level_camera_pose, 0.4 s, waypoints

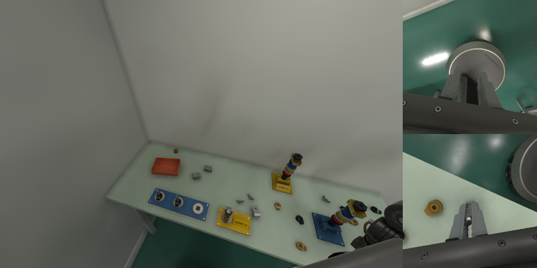R 557 708 81, 8 97 -21, -94 0 -34, 7. L -283 729 -1, 0 100 0, 74 0 67, 30. Base. Camera 747, 0 67 74, 100 0 0
R639677270508597479406500466007 L429682250500600500574500567030 B500500500

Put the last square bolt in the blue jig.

R631669275514597482420500440000
